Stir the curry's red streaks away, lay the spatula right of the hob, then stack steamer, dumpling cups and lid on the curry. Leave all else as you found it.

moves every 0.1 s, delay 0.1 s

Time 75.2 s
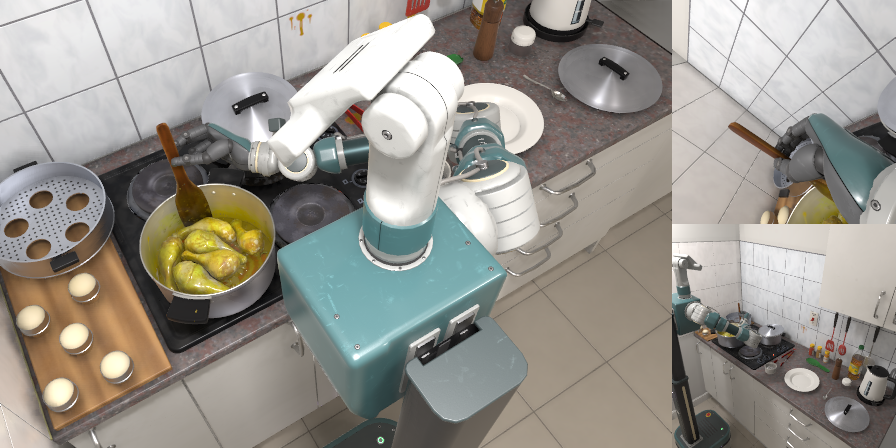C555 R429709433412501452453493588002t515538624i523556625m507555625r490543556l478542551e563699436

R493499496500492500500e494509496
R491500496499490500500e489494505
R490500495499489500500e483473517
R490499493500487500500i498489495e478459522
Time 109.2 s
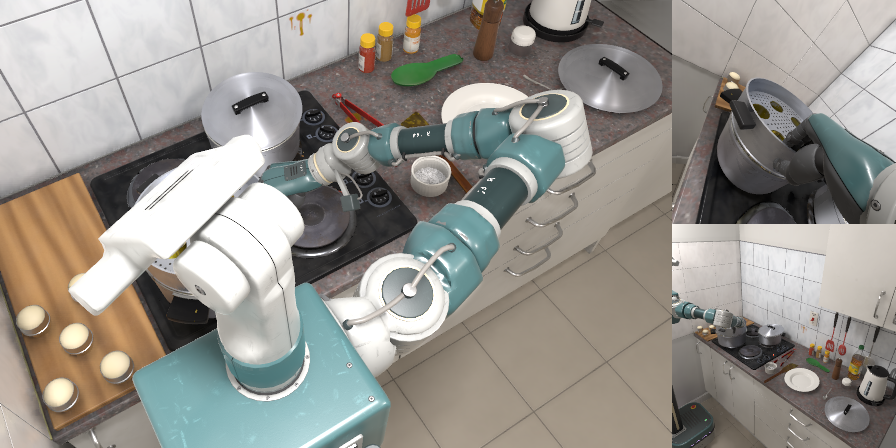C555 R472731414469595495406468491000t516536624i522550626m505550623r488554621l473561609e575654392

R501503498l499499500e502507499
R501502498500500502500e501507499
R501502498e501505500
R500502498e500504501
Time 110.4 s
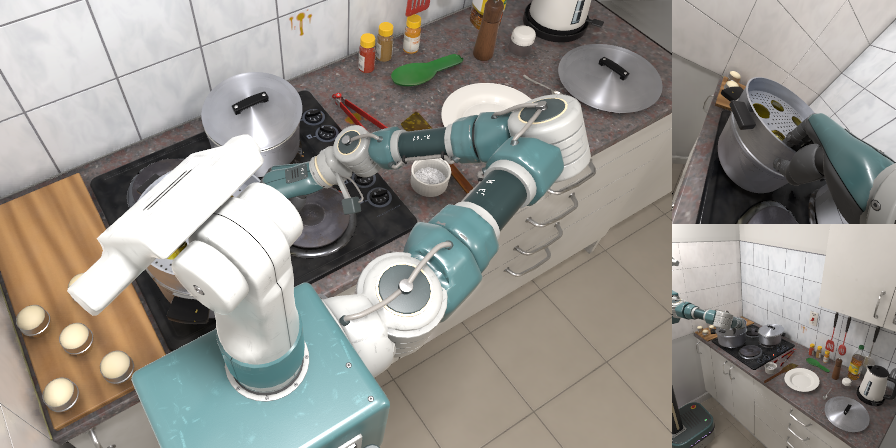C555 R472733415468595495406468491000t516537624i522550626m504551623r488554621l473561609e575655392

hold
hold
hold
hold
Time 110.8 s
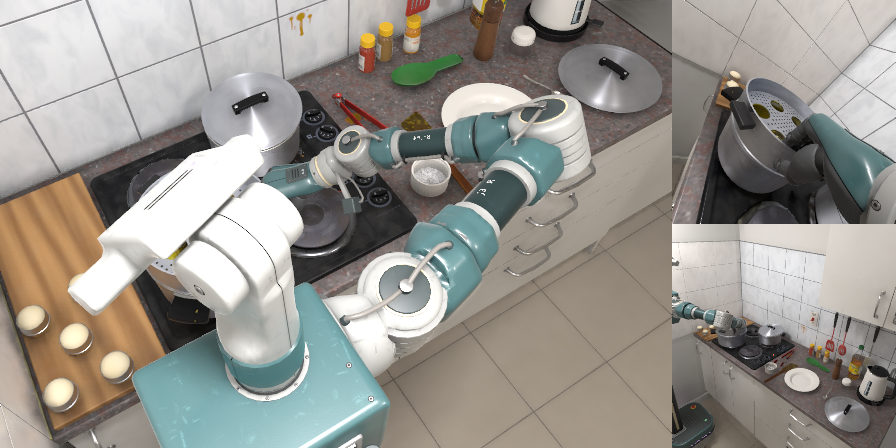C555 R472733414468595495406468491000t516537624i522550626m504551623r488554621l473561609e575655392

Rt503530486i497482492m500496498r500496498l499497499
hold
hold
hold
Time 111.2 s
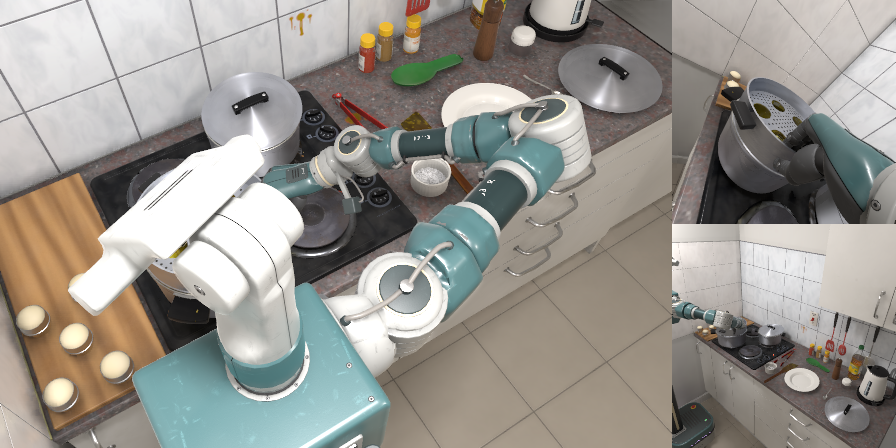C555 R472732414468595495406468491000t516536624i522551626m504550623r488554620l472560609e575655392

R499499498500500500500t502523491i498485494m500497499r500498499l500499500
Rt500508497i499495498m500499499r500499500
Rt500499500i499500500m500501500r500501500l500501500
Ri499501500m500502500r500502500
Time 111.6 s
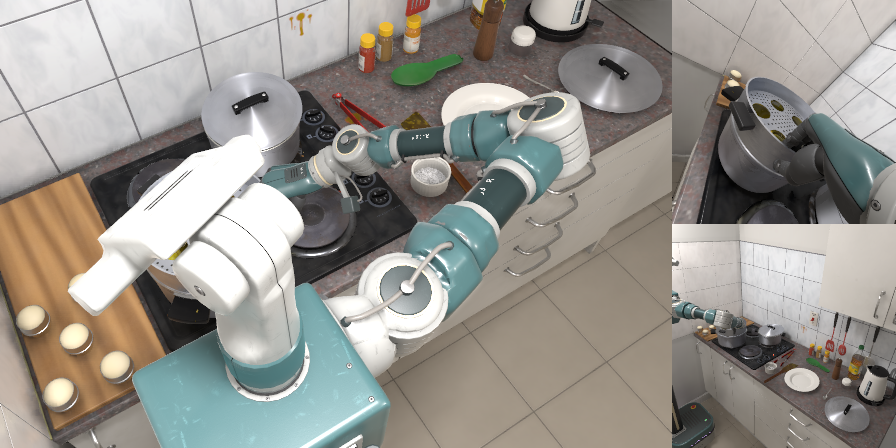C555 R472732414469595495405469491002t515534624i522552626m504551623r488554621l472560609e575655392

Rt501500500i500504501m500503500r500502500l500502500
R501500498t500499499i500503500m500503500r500503500l500503500
Rt500496500i500506499m500506501r500506500l499506500
R500499498500500500500t500490500i500516498m500512502r500512501l500509500
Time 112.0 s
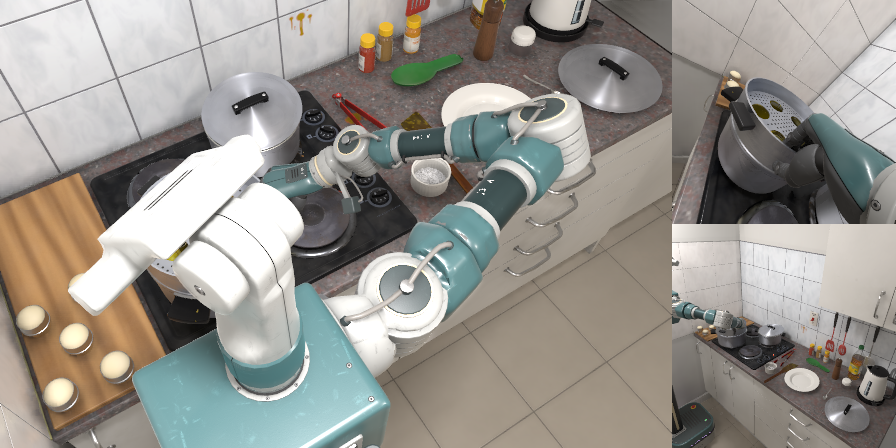C555 R472733414468595495406468491008t515532624i521555627m504555623r488558620l472564609e575655392

Rt500486500i500521496m500513501r500511501l500514500
Rt500484500i500519499m500517501r500513501l500516500
Rt500491500m500514501r500511500l500510500
Rt500497500i500503501r500508500l500502500
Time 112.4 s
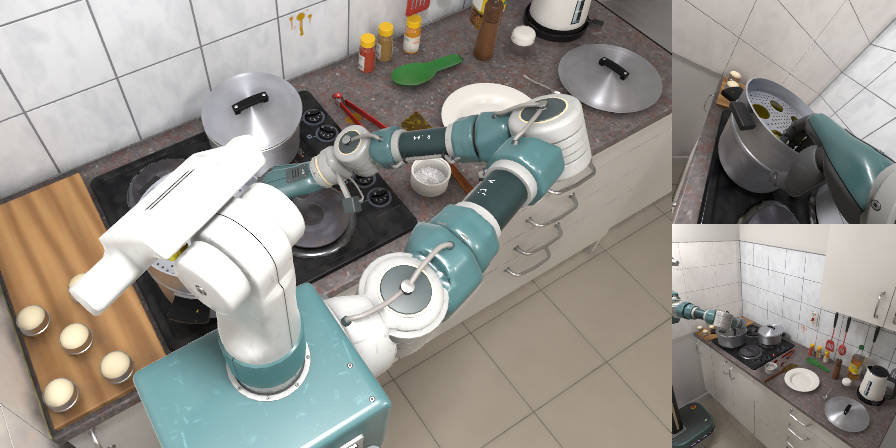C555 R472732414469595494406468491045t515516624i521578625m504574625r488574622l472582609e575655392

hold
hold
hold
hold
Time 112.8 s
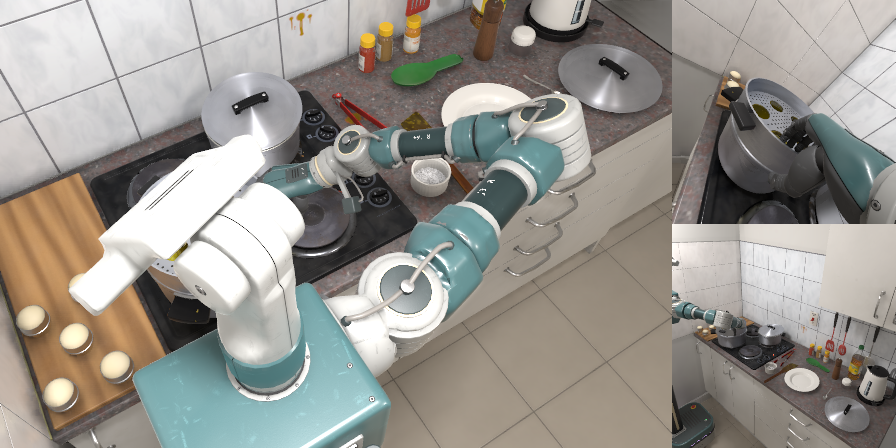C555 R472732414468595494406468491047t515516624i521578625m504578625r488578622l472580609e575655392

hold
hold
hold
hold
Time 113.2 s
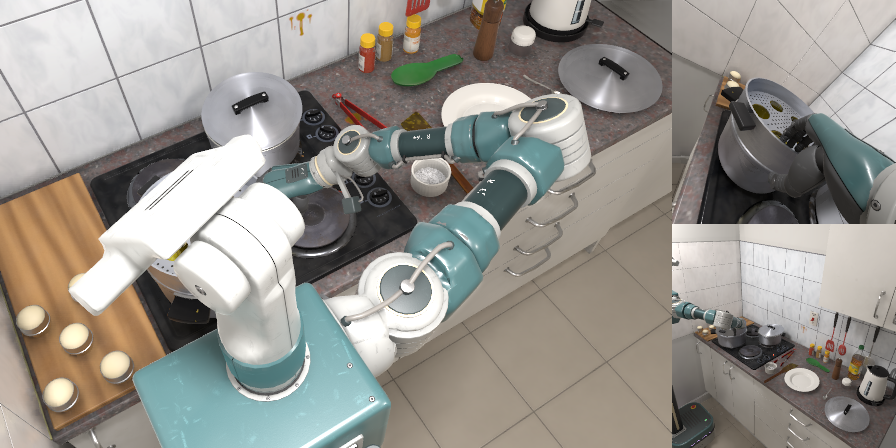C555 R472732414468595494406468491047t515516624i521578625m504578625r488578622l472580609e575655392

hold
hold
hold
hold
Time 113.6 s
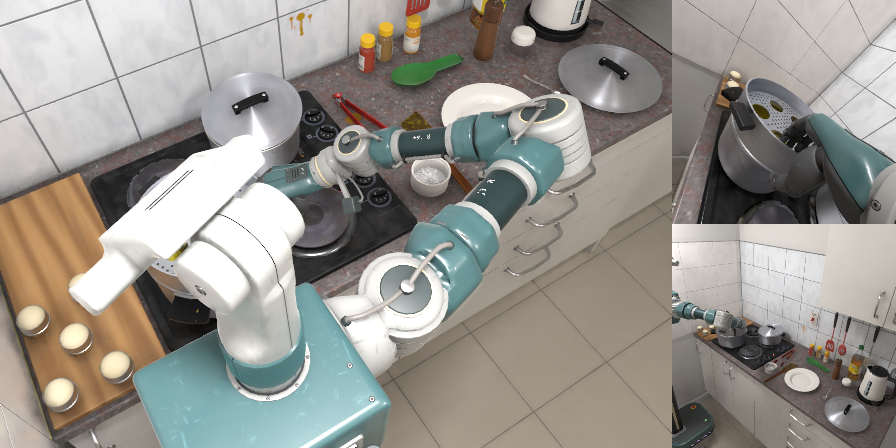C555 R472732414468595494406468491047t515516624i521578625m504578625r488578622l472580609e575655392

hold
hold
R500499499
hold
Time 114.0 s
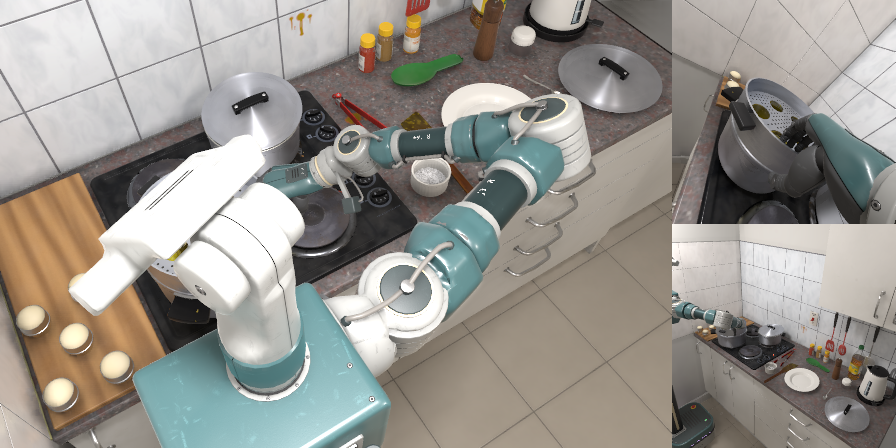C555 R472732414469595494406468491047t515516624i521578625m504578625r488578622l472580609e575655392

hold
R500499498501500499500
hold
hold
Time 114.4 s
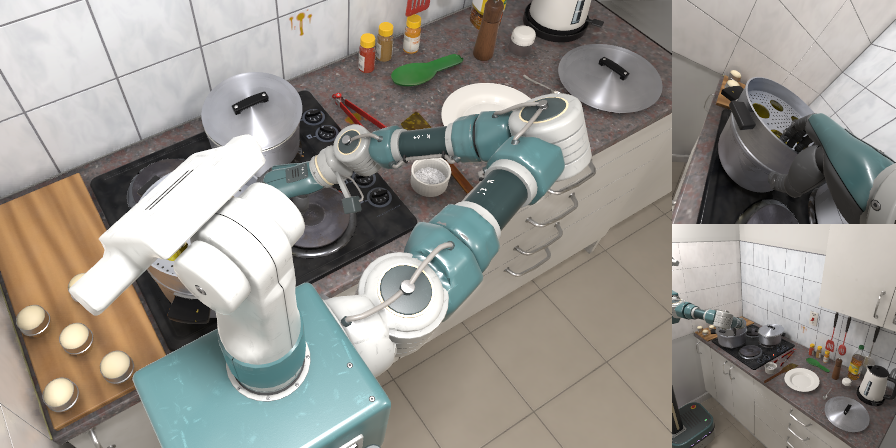C555 R472732415469595495405469491047t515516624i521578625m504578625r488578622l472580609e575655392

hold
hold
hold
hold
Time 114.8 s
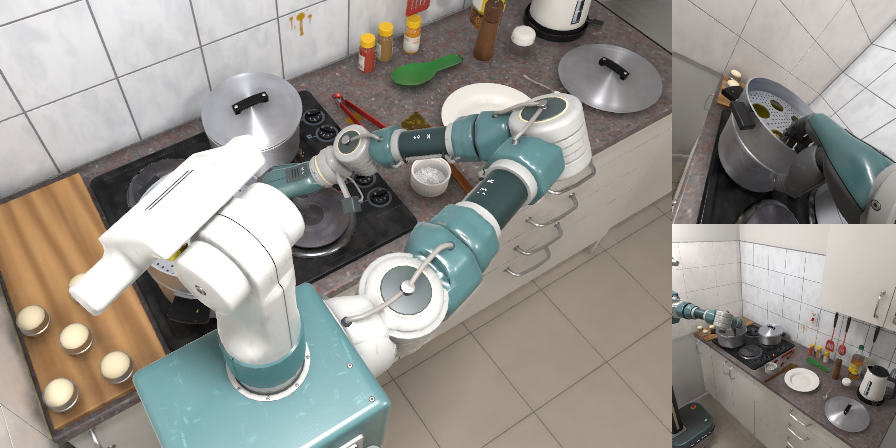C555 R472732415469595495405469491047t515516624i521578625m504578625r488578622l472580609e575655392

hold
R499499498500499500500
hold
hold
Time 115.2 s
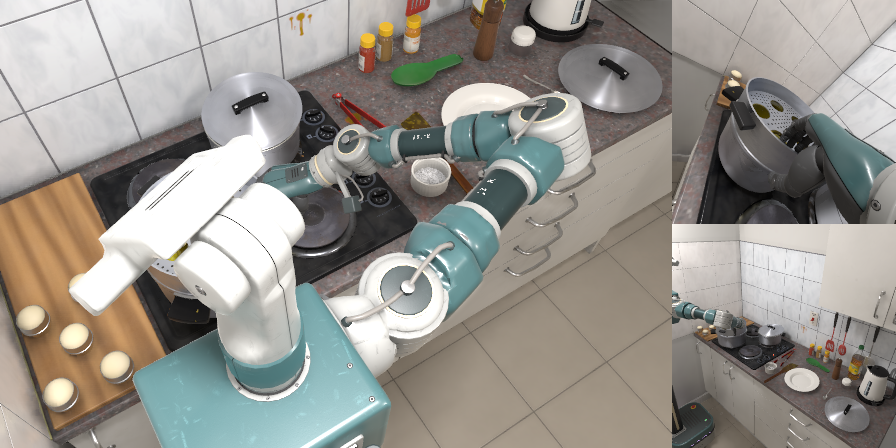C555 R472732415469595495405469490047t515516624i521578625m504578625r488578622l472580609e575655392

hold
hold
R499499498501500500500
hold
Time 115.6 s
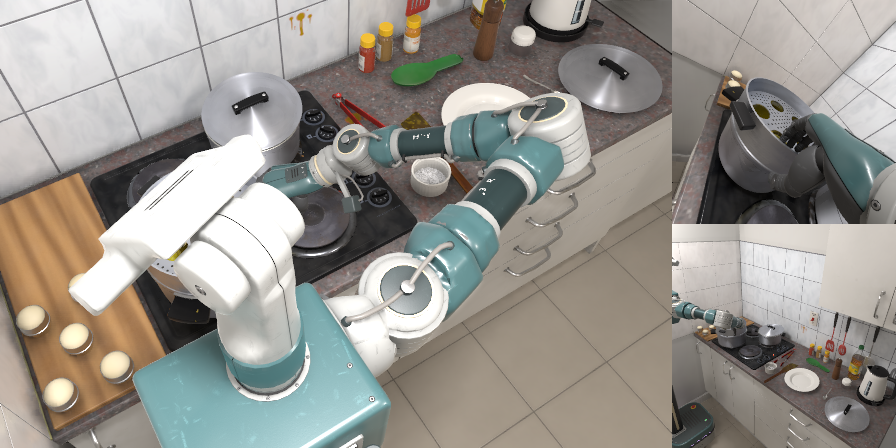C555 R472732414469595495406469490047t515516624i521578625m504578625r488578622l472580609e575655392

Re514544484
Re519580470
Re515610453
R508497507502503498500e498649433
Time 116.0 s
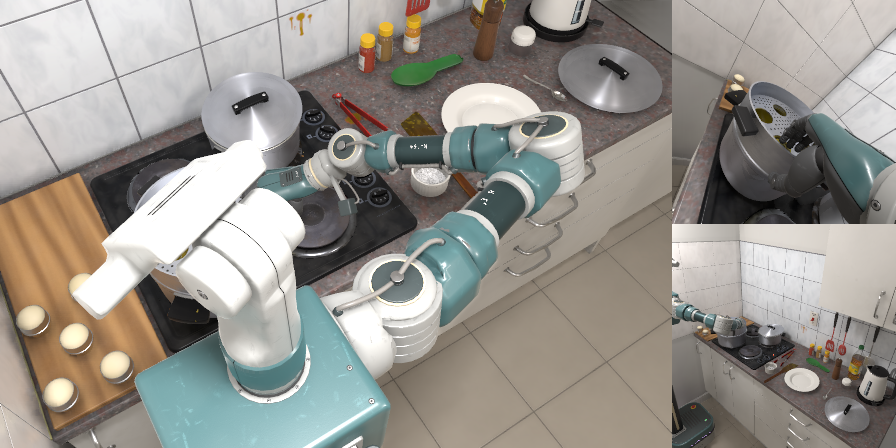C555 R467731411467594492407466484048t515515624i521578625m504578625r488578622l472580609e575664391

R517504513e494653428
R529503522t500509500e500637425
R543501530t498513500e508613425
R553497535500524494500t497514500
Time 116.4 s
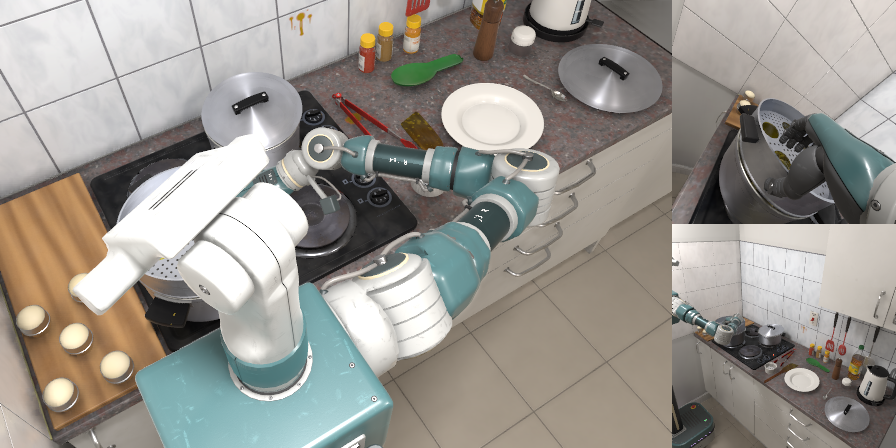C555 R458727405465593489411463472053t517509625i521578625m504578625r488578622l472580609e570687388

R556491534499524493500t497513499
R547478526499522492500t498509499
R524465512499517492500t500499500
R488464497500510494500t501495501e491494514
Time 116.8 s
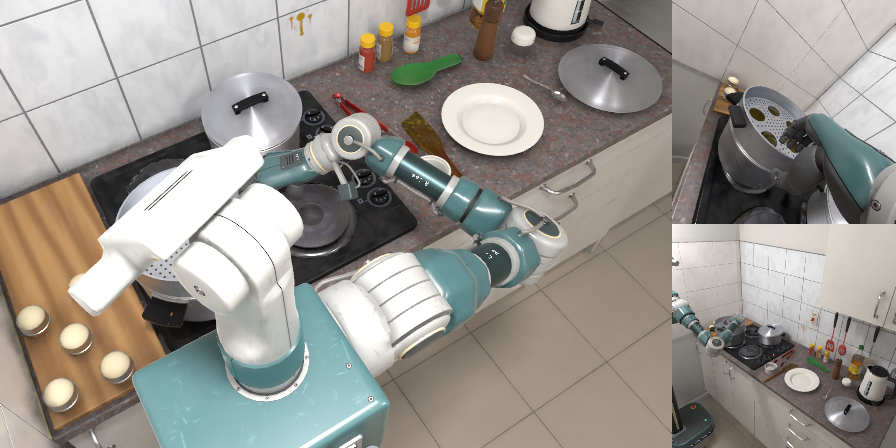C555 R473719414471596496404471496042t514521624i521578625m504578625r488578622l472580609e575697377

R465472492500509495500e474505523
R454485490500509495500e463514524
R451495489500508496500t500499500e455520521
R456499490500507497500e445534509
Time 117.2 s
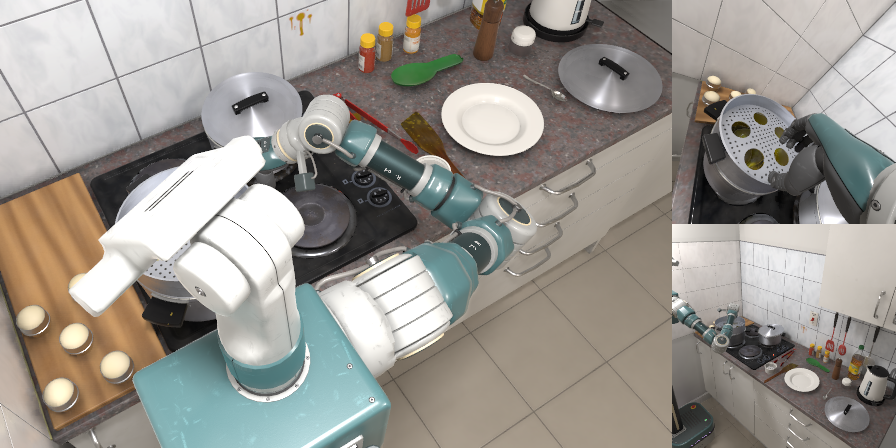C555 R455712411478598498403478508046t515517625i521578625m504578625r488578622l472580609e559703387

R464500491500506498500e433549492
R468500491500505498500e428549483
R463501490500506497500e421540479
R454502490500507496500e415529477
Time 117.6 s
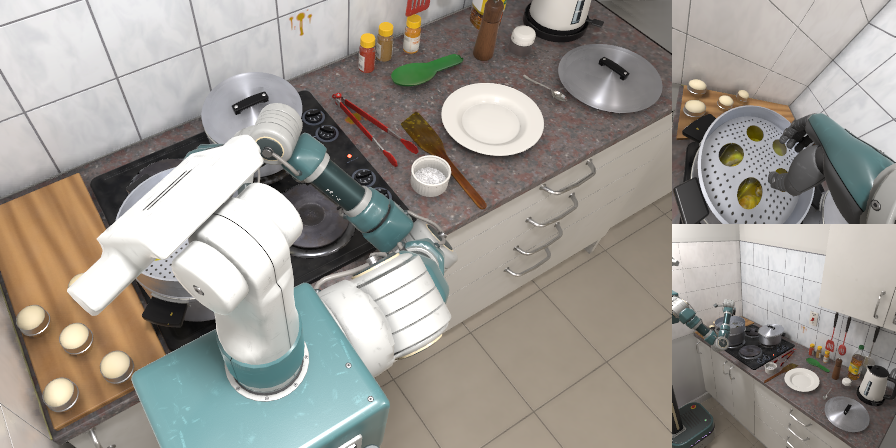C555 R439712407482598499403482517046t515516625i521578625m504578625r488578622l472580609e528722382

R448501489500508495500e417517475
R447501488500508495500e425507474
R448501487500508496500e433500473
R448501488501508496500e439495473
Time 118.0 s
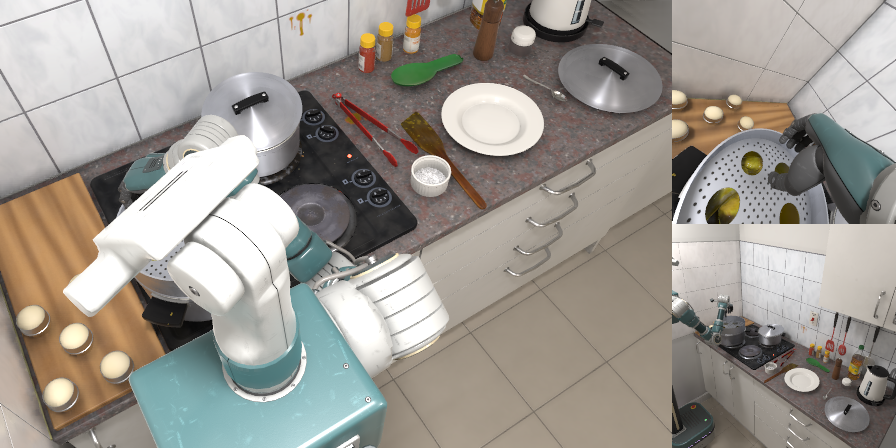C555 R417713403489599499405489529046t515516625i521578625m504578625r488578622l472580609e494726370

R455502491501506496500e452491478
R474501495501503498500e475494489
hold
hold
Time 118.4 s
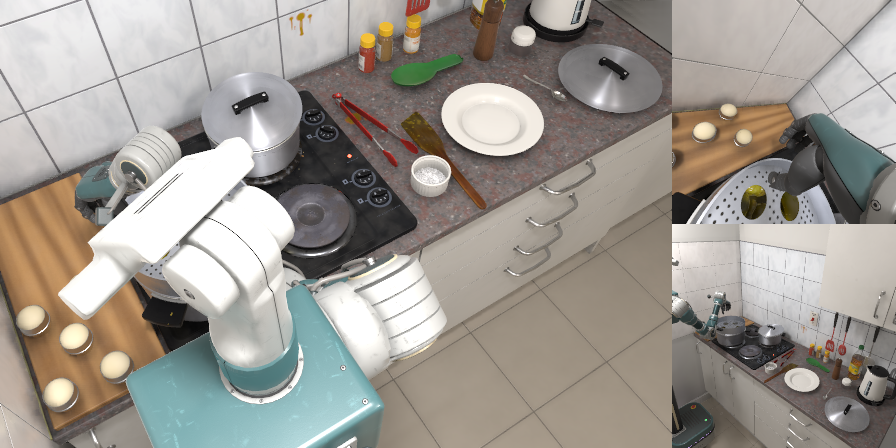C555 R404713400493600500406493534046t515516625i521578625m504578625r488578622l472580609e481724364

hold
hold
R499500498
hold
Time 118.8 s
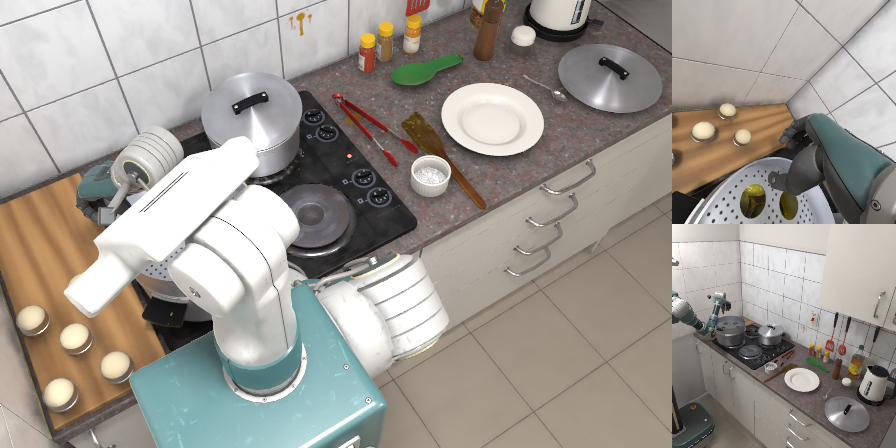C555 R405713401492600500406493534046t515516625i521578625m504578625r488578622l472580609e482724364

R499500498
R498501498
hold
hold
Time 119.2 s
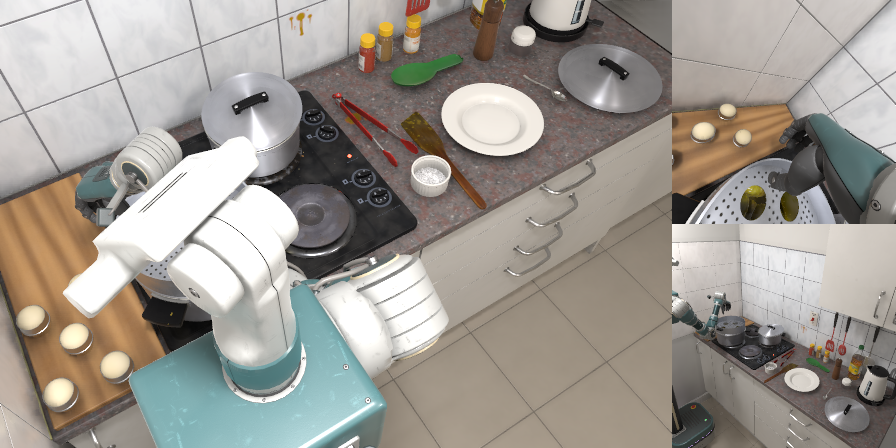C555 R404714400492600500406493534046t515516625i521578625m504578625r488578622l472580609e481724364

R500500499
Rt500499500i500502501
Rt500492501i500509502m500505501r500493498l501498500
Rt500482500i501517501m501515501r501474485l503482496
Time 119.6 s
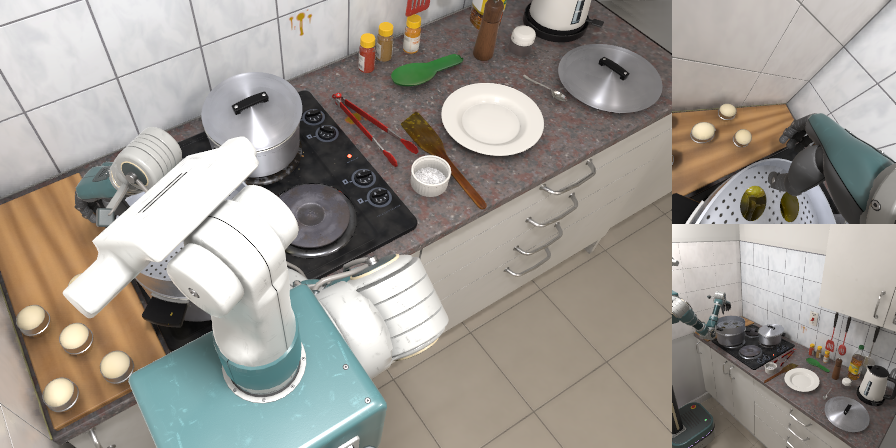C555 R404714401492600500406493534051t515514625i521581626m504579626r488576621l473580609e481724364

Rt500477499i502523499m502523501r502465465l506462479
Rt500480497i502516498m502522499r502474453l505464462
Ri501509498r501490463l502481458
Rt500495499i501504499l501496476
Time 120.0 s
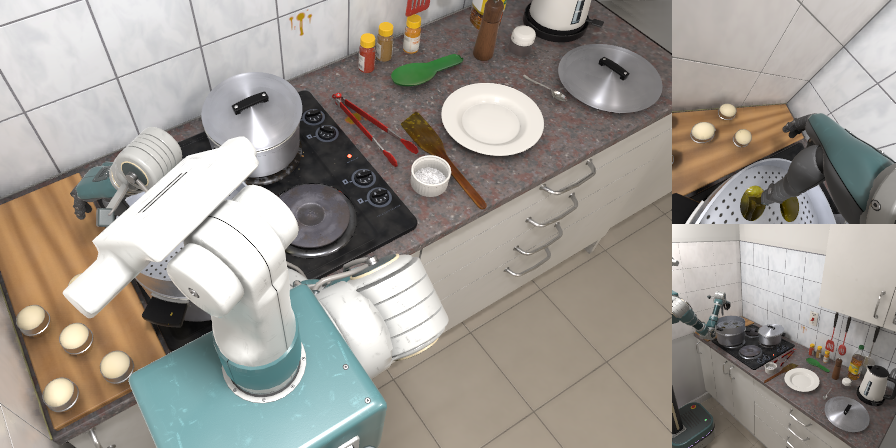C555 R404714401492600500406493534096t515489623i523604625m506605626r490540572l478538571e481724364

Rr500500495l500501489
Ri500501500r500500498l500501497
Rl501501497
hold
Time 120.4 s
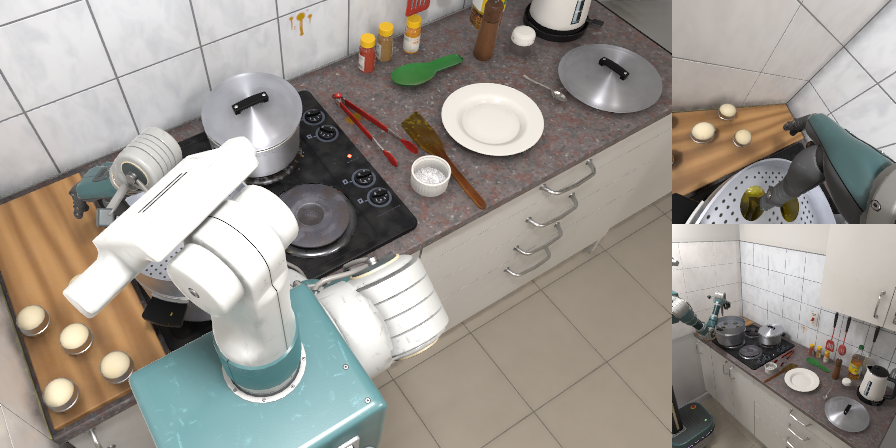C555 R404714401492600500406493534096t515488623i524606624m506606625r490540566l478539560e481724364

R501499500501499501500
R501499502502498502500e506500505
R502499503503496503500e511500509
R504498505505494504500e515501512
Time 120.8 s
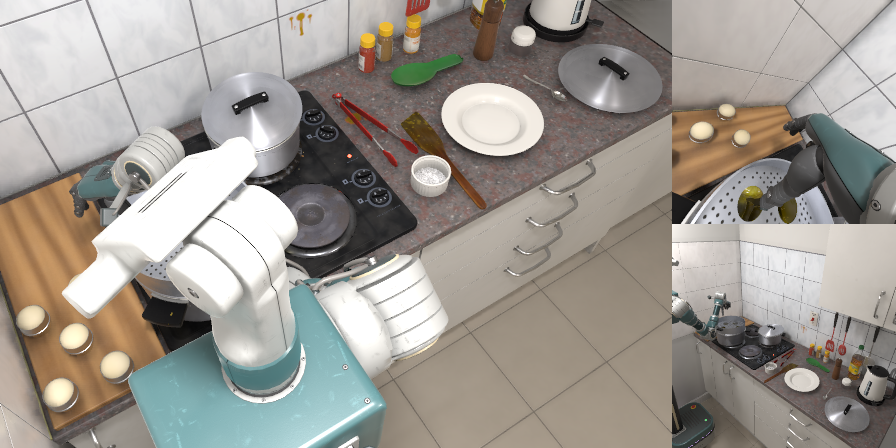C555 R404713402490599503405489531096t515488623i524606624m506606625r490540566l479539560e484724366

R505497507506493504500e519501514
R506497508506492505500e523500516
R508496508507491506500e528499518
R510495506508490507500e533499519
